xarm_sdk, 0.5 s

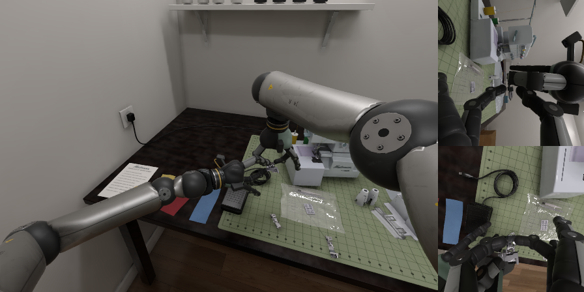R 701 27 176, 15 -3 -99, 32 -94 7, 11, tips 0 -16 130, 23 79 145, 0 13 132, -23 77 145. L 666 49 181, 64 -76 -5, -8 -13 99, 16, tips 0 18 145, 23 -103 129, 0 -16 147, -23 -102 130. Camera 140 29 594, 80 26 -55, 31 -95 0
right.set_servo_cartesian([701.5, 27.2, 175.9, 175.7, -7.9, 19.3])
right.set_gripper_position(75)
right.move_thumb(0.0, -16.0, 130.0)
right.move_index(23.0, 78.8, 145.1)
right.move_middle(0.0, 12.9, 131.5)
right.move_ring(-23.0, 77.5, 145.1)
left.set_servo_cartesian([666.1, 48.5, 180.7, 92.8, -8.1, 39.7])
left.set_gripper_position(106)
left.move_thumb(0.0, 17.8, 144.6)
left.move_index(23.0, -102.5, 129.0)
left.move_middle(0.0, -15.6, 146.5)
left.move_ring(-23.0, -102.3, 129.5)

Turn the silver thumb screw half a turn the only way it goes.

right.set_servo_cartesian([701.5, 27.3, 175.9, 175.7, -7.9, 19.3])
right.set_gripper_position(0)
right.move_thumb(0.0, -3.6, 120.8)
right.move_index(23.0, 78.4, 145.2)
right.move_middle(0.0, -5.8, 119.6)
right.move_ring(-23.0, 78.2, 145.2)
left.set_servo_cartesian([666.8, 47.2, 180.7, 92.8, -8.1, 39.6])
left.set_gripper_position(43)
left.move_thumb(0.0, 13.8, 144.6)
left.move_index(23.0, -102.6, 128.8)
left.move_middle(0.0, -10.6, 146.5)
left.move_ring(-23.0, -101.6, 129.5)
